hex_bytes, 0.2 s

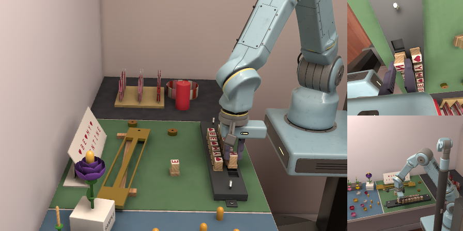R 156 480 845, -1 100 0, -100 -1 -2, 18. Camera 540, 2 41 91, 100 -4 0

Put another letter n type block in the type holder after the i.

80180082C800800800E28
